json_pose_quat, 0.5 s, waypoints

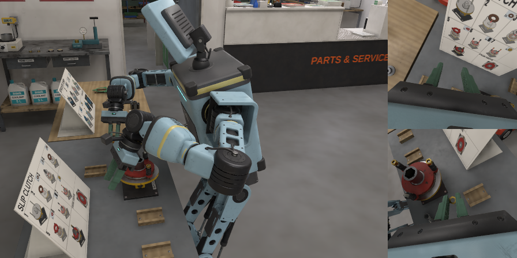R 416 -88 166, 15 57 -81, 97 -26 0, 16. L 432 358 253, 50 11 -86, 20 -98 0, 45. Base. Camera 401 1243 855, -22 -87 -44, -97 24 2
{"right": {"position": [0.416, -0.088, 0.166], "rotation": [0.191, -0.754, -0.579, -0.245], "gripper": 0.016}, "left": {"position": [0.432, 0.358, 0.253], "rotation": [0.029, -0.959, -0.099, -0.265], "gripper": 0.045}, "base": [0.000, 0.000, 0.000]}

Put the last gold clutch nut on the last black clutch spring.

{"right": {"position": [0.412, -0.086, 0.169], "rotation": [0.187, -0.753, -0.581, -0.245], "gripper": 0.012}, "left": {"position": [0.427, 0.360, 0.254], "rotation": [0.028, -0.958, -0.099, -0.267]}, "base": [-0.101, 0.041, 0.002]}
